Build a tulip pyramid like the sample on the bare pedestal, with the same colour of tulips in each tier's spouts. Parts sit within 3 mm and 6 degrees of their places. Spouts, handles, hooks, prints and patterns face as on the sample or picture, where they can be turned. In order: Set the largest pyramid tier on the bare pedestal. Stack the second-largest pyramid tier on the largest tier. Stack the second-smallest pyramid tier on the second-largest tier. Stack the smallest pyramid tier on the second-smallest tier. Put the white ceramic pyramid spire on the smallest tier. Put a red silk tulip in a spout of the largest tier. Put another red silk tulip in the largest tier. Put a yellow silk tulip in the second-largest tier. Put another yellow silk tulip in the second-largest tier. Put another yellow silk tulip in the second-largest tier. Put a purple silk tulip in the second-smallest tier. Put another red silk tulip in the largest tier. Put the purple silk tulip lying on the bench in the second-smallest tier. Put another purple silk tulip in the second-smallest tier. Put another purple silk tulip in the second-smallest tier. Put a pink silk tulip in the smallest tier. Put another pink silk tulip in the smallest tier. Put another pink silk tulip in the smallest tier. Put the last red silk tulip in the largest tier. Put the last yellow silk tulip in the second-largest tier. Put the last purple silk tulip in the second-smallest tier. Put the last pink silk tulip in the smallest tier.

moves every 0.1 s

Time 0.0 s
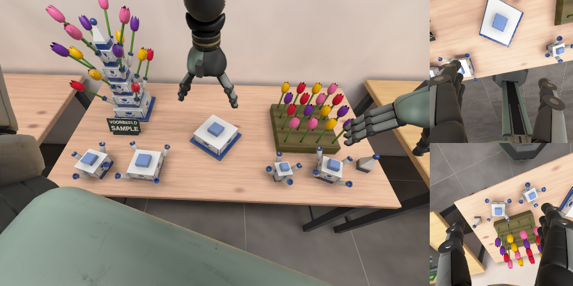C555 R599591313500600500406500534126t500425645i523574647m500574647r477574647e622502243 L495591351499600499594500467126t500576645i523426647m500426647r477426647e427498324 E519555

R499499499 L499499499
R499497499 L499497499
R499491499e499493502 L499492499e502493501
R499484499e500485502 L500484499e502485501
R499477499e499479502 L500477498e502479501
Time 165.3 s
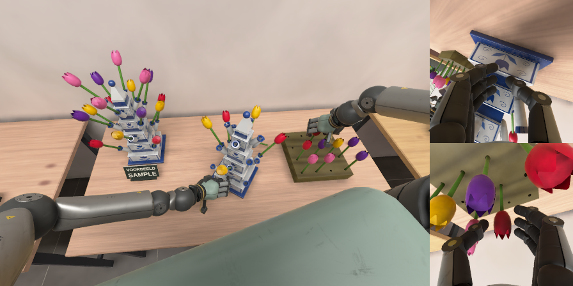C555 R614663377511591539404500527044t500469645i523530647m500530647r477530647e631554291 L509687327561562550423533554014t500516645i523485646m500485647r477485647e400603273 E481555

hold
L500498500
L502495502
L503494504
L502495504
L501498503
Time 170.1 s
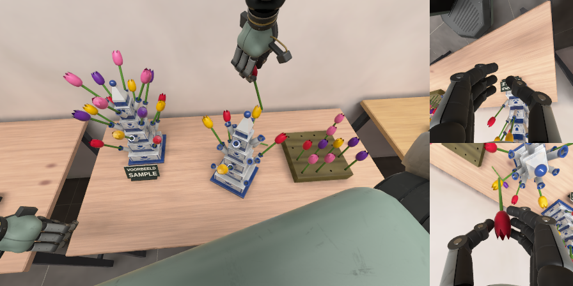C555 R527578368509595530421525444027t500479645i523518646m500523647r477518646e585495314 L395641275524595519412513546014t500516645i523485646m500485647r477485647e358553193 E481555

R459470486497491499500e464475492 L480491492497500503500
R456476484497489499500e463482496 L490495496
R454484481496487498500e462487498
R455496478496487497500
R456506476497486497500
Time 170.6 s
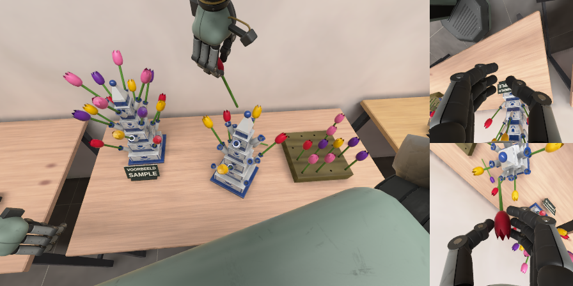C555 R502568359507596526436524427027t500479645i523518646m500523647r477518646e565485312 L389639273521596517412512546014t500516645i523485646m500485647r477485647e359553191 E481555

R460518475497485497500
R464527474497486497500
R469534475498487497500e467508509
R472538476498487497500e468510508
R475539477498487498500e468514509
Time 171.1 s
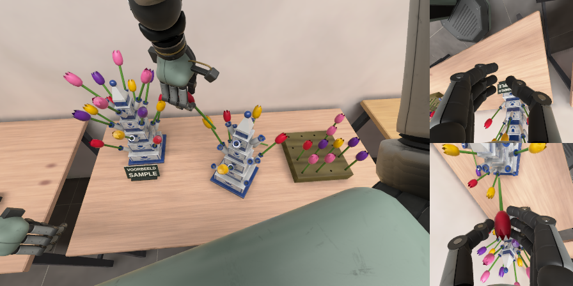C555 R480585345507597523462524411027t500479645i523518646m500523647r477518646e546488316 L390639273521596517412511546014t500516645i523485646m500485647r477485647e359553191 E481555

R476541477498487498500e467518511
R478542478499488497500e467523513
R481544480499489497500e467526512
R488547484498490498500e472526511
R496549487498492499500e478526512
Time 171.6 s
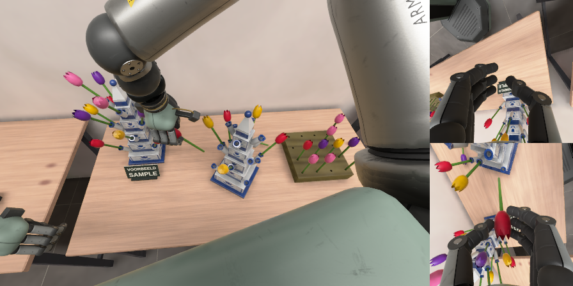C555 R470610335508597521483523404027t500479645i523518646m500523647r477518646e530500322 L390639273521596517412511546014t500516645i523485646m500485647r477485647e359553191 E481555

R507547493499495499500
R516542499500497500500
R516531502
R513521502
R508510501
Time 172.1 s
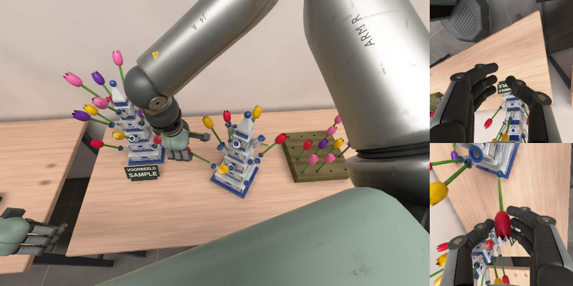C555 R475629334508597521487522403027t500479645i523518646m500523647r477518646e527512328 L390639273521596517412511546014t500516645i523485646m500485647r477485647e359553191 E481555

hold
R501499499
hold
hold
hold
R503499500 L502499500
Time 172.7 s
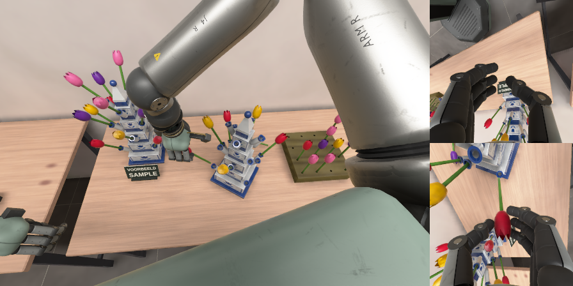C555 R475629334508597521487522403027t500479645i523518646m500523647r477518646e527512329 L390639273521596517412511546014t500516645i523485646m500485647r477485647e359553191 E481555

R504499500 L503499500
R503500500
hold
hold
R504505500499500501500
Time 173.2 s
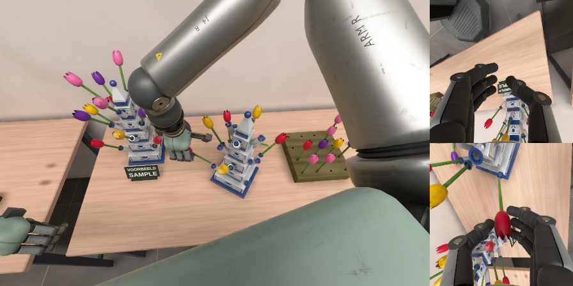C555 R476629335508597521487522403027t500479645i523518646m500523647r477518646e528512329 L390639273521596517412511546014t500516645i523485646m500485647r477485647e359553191 E481555

R506510501498501502500
R507511501
R506509501
R506508500e499504501
R505507500e500503501 L501499499
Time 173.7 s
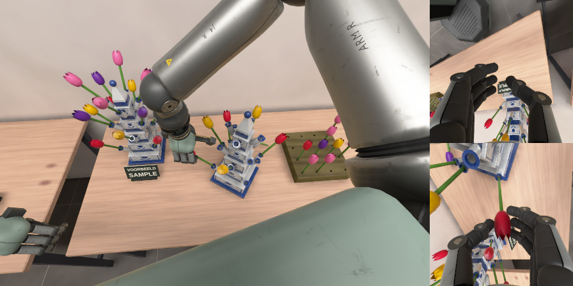C555 R479635335506598519485520403027t500479645i523518646m500523647r477518646e530515331 L390639273521596517412511546014t500516645i523485646m500485647r477485647e359553191 E481555

R505506500e500504502
R505505500e500504502
R504503500
hold
hold
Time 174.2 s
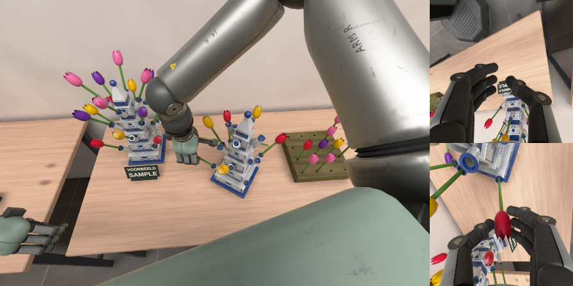C555 R480637336506598520485520403027t500479645i523518646m500523647r477518646e530517332 L390639273521596517412511546014t500516645i523485646m500485647r477485647e359553191 E481555

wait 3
R501500499
hold
R501499499
hold
hold
R505505500
R508511501
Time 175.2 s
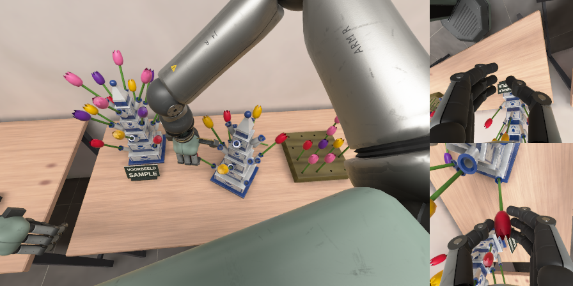C555 R481639336506598520485520403027t500479645i523518646m500523647r477518646e530517332 L390639273521596517412511546014t500516645i523485646m500485647r477485647e359553192 E481555

R509514502500500501500
R509513502e508514508
R508511501e508516508
R507507501e507513506
R504503500
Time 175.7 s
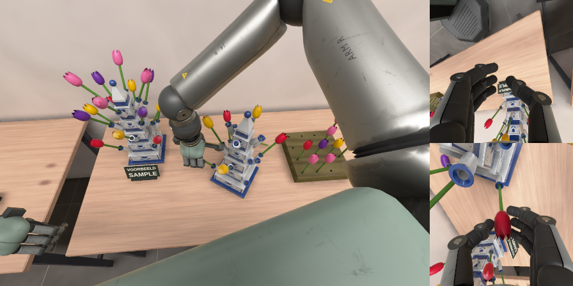C555 R484644337505598520485520403027t500479645i523518646m500523647r477518646e534524336 L390639273521596517412511546014t500516645i523485646m500485647r477485647e359553191 E481555

hold
R501500499
hold
hold
hold
Rt500502500m500496499
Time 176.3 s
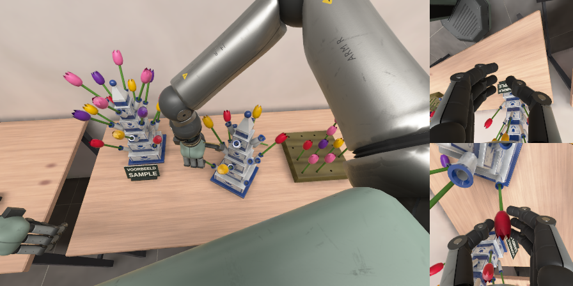C555 R484645337506598520485520403027t500479645i523518646m500523647r477518646e534525336 L390639273521596517412511546014t500516645i523485646m500485647r477485647e359553191 E481555

Rt500501500m500499500
Rt500499500i500501500m500501500r500501500
Rm500501500
Rt500499500i500502500m500501500r500502500
Rt500498500i500502500m500501500r500502500
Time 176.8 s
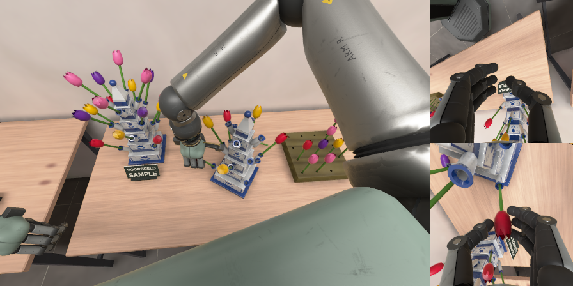C555 R484645337506598520485520403031t500477645i523519646m500525648r477519646e534525336 L390639273521596517412511546014t500516645i523485646m500485647r477485647e359553191 E481555

Rt500494499i500506500m500505499r500506500
Rt500491499i500509500m500507499r500509500
Rt500493500i500509501m500505500r500509501
Rm500501500
hold
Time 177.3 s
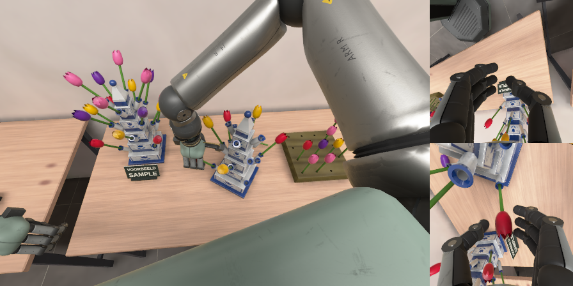C555 R484645337506598520485520403044t500470645i523528646m500531647r477529646e534525336 L390639273521596517412511546014t500516645i523485646m500485647r477485647e359553191 E481555

hold
Ri500501500
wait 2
R497491498t500496500i500503500m500503500r500503500
R492482497
R489472497499502501500i500503500r500503500
R488466498499505501500
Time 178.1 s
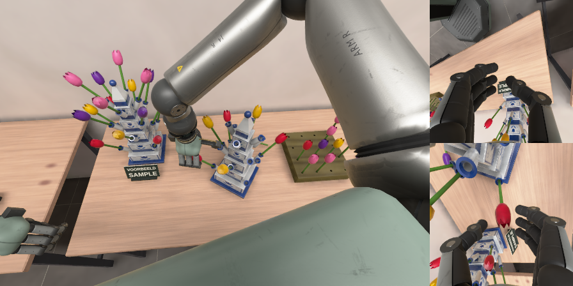C555 R481638336505598519484519403049t500466645i523532646m500533647r477532647e534520334 L390639273521596517412511546014t500516645i523485646m500485647r477485647e359553191 E481555

R498468503500510502500
R507474508499515504500
R514479512499518505500
R516482512499518505500e524492500
R516483512499519504500
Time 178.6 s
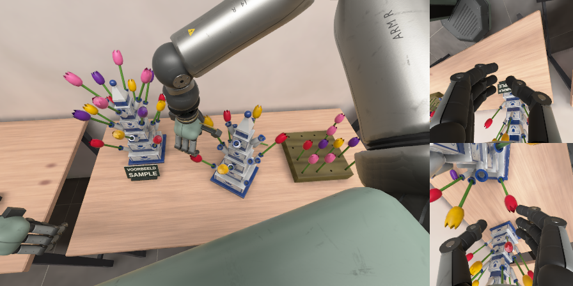C555 R483625340503599517460517410050t500466645i523533646m500533647r477533647e545514334 L390639273521596517412511546014t500516645i523485646m500485647r477485647e359553191 E481555

R516484512499518504500
R515484512499518505500
R516484511499518505500
R517484512499518504500
R517484512499518504500
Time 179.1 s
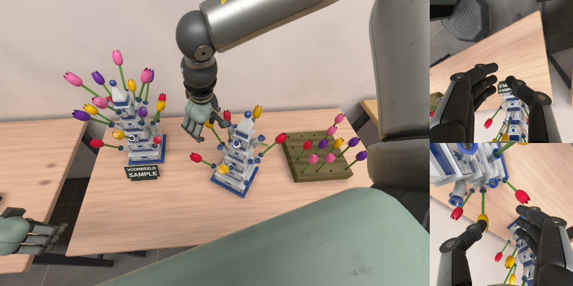C555 R492616347500599514428510431050t500466645i523533646m500533647r477533647e559512333 L390639273521596517412511546014t500516645i523485646m500485647r477485647e359553191 E481555

R517486511499518504500
R518487511499518504500e523498496
R518488511498518505500e523497495
R519489510498518505500e524501496
R520491509499518504500e523505497
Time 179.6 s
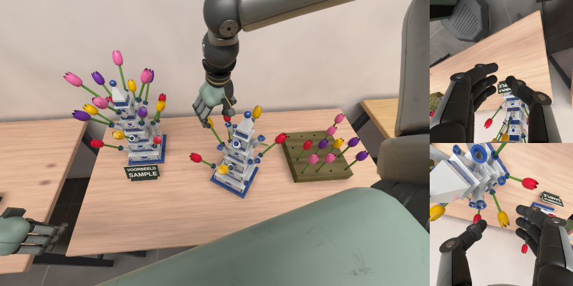C555 R500609353496599512410502456050t500466645i523533646m500533647r477533647e573512331 L390639273521596517412512546014t500516645i523485646m500485647r477485647e359553191 E481555

R520492509499518504500e523505496
R521493509498518505500e524504494
R522494509498518505500
R522496508498518504500
R523498507497518504500
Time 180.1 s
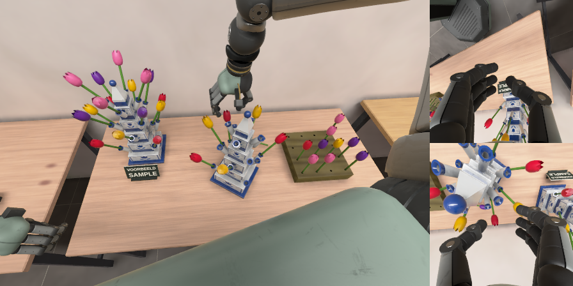C555 R512606359491599511401492493050t500466645i523533646m500533647r477533647e586514327 L390639273521596517412511546014t500516645i523485646m500485647r477485647e358553191 E481555

R524500507497518505500
R525502507498518505500
R526504506498518504500
R526505505497517504500
R526506505497517505500
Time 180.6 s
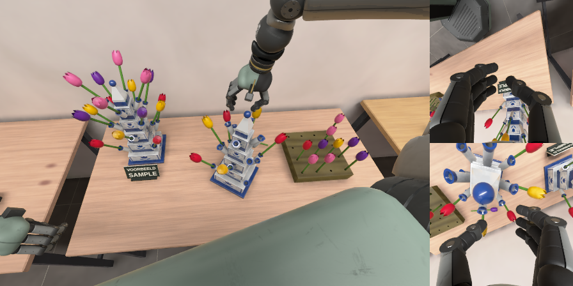C555 R524607362486598510405483527050t500466645i523533646m500533647r477533647e600521323 L390639273521596517412511546014t500516645i523485646m500485647r477485647e358553191 E481555

R527507506496518505500e523511488
R526507506496518504500
R525507507496518503500
R524507507496518503500
R524507507496518504500
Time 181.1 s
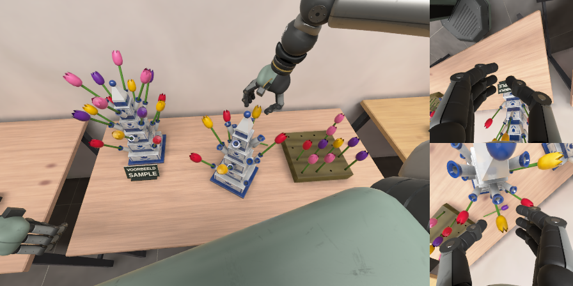C555 R537611366481598508419480555050t500466645i523533646m500533647r477533647e610528317 L390639273521596517412511546014t500516645i523485646m500485647r477485647e358553191 E481555

R524507508496518503500
R524506508496518503500
R524506508496518503500
R523507508496518503500
R522507509495518503500
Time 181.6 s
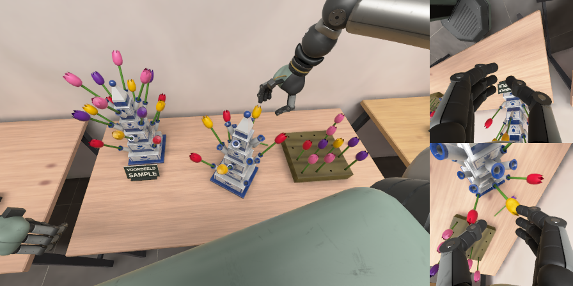C555 R551616371477597508447481583050t500466645i523533646m500533647r477533647e617534312 L390639273521596517412511546014t500516645i523485646m500485647r477485647e358553191 E481555

R522506509495517502500
R522506509495518502500e503502497
R521506509495518502500
R522506510495518502500
R522506510495518503500
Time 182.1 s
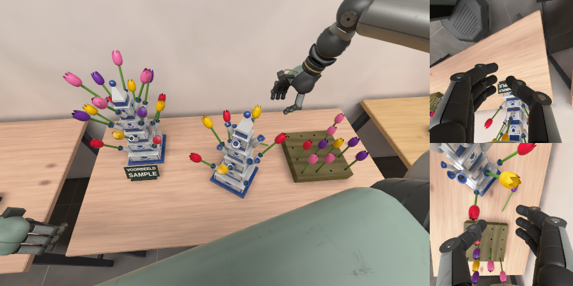C555 R561619376475597506475488596050t500466645i523533646m500533647r477533647e619537310 L390639273521596517412511546014t500516645i523485646m500485647r477485647e358553191 E481555

R521506510495518503500
R521506510495517502500
R520506509495516502500
R517505508496515501500
R510503504498508501500
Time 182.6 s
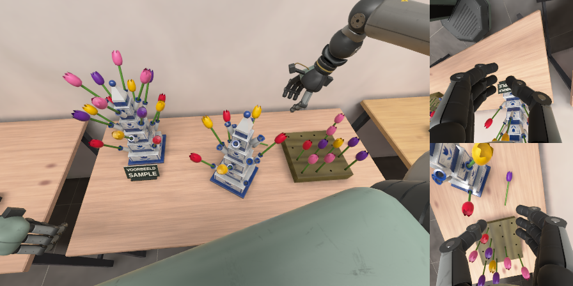C555 R573623382472596505510498599050t500466645i523533646m500533647r477533647e620539310 L390639273521596517412511546014t500516645i523485646m500485647r477485647e358553191 E481555

hold
hold
hold
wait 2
R499499499
hold
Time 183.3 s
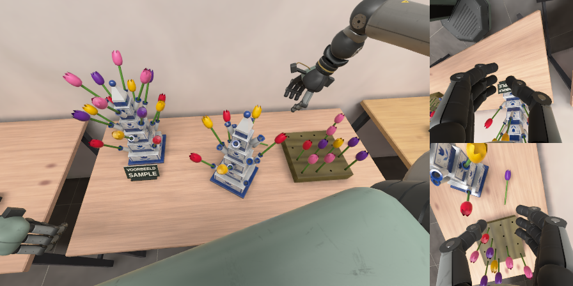C555 R574623382472596505512498599050t500466645i523533646m500533647r477533647e620539310 L390639273521596517412511546014t500516645i523485646m500485647r477485647e358553191 E481555

R499499499500501500500
hold
hold
B500500501
B504498510
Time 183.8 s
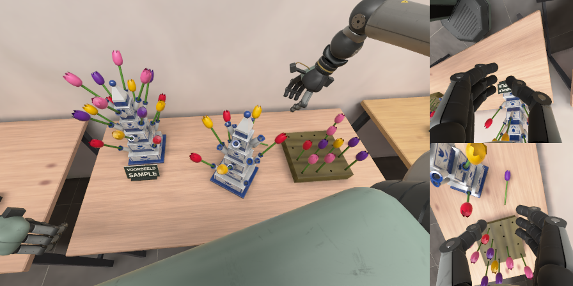C555 R574623382472596506513498599050t500466645i523533646m500533647r477533647e620540309 L390639273521596517412511546014t500516645i523485646m500485647r477485647e358553192 E481555

B511496527
B518494545
B523493556
B524492557
R500499499 B522492553
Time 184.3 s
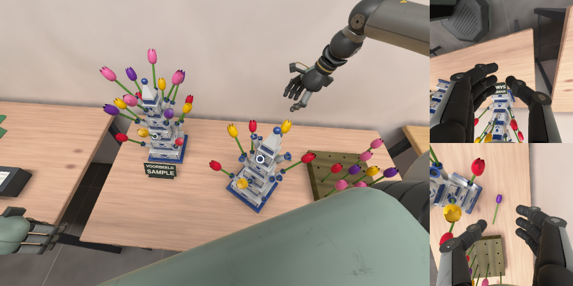C555 R574624383472596505513498599050t500466645i523533646m500533647r477533647e619539310 L389639274521596517412512546014t500516645i523485646m500485647r477485647e358553191 E481555

B516494542
B509497526
hold
hold
hold
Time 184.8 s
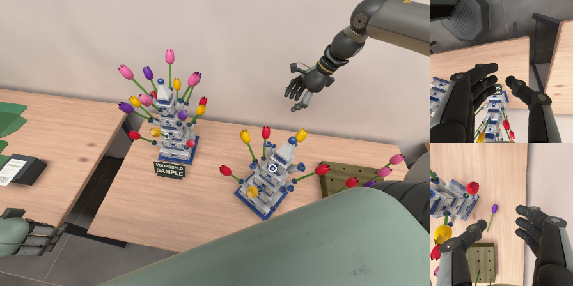C555 R574623382472596506513498599050t500465645i523533646m500533647r477533647e620540310 L390639273521596517412511546014t500516645i523485646m500485647r477485647e358553191 E481555

hold
hold
hold
hold
hold
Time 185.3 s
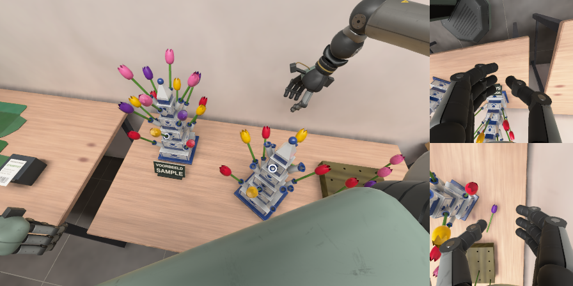C555 R574623382472596505513498599050t500466645i523533646m500533647r477533647e620539309 L390639273521596517412512546014t500516645i523485646m500485647r477485647e358553191 E481555

R501507497499502499500
R500519496497505497500
R500532495494507495500
R501542495493509494500
R502549494492511493500
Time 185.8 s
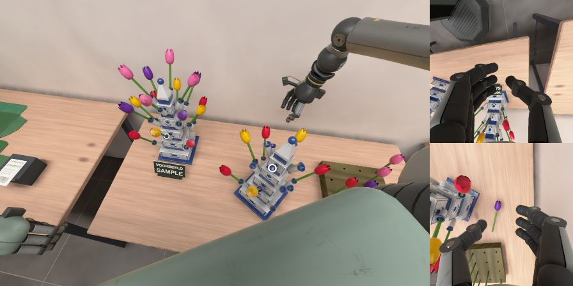C555 R574639380480598499525506597050t500466645i523533646m500533647r477533647e616542314 L390639273521596517412511546014t500516645i523485646m500485647r477485647e358553191 E481555

R502551492492512492500
R501552491492512492500e479526521
R501552492493511493500
R500553491494509494500
R499552492496507495500
